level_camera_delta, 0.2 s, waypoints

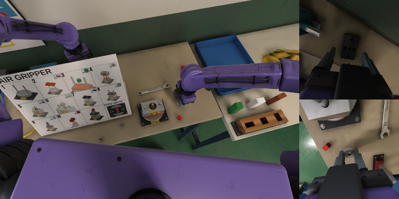R 149 638 277, 0 100 1, -25 -1 97, 30. L -329 624 466, 0 100 0, 85 0 53, 80. Base. Head 6 66. Camera 681, 0 91 41, 100 0 0

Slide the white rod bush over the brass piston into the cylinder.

R471435490500500500490 L500500500500500500500 B500500500
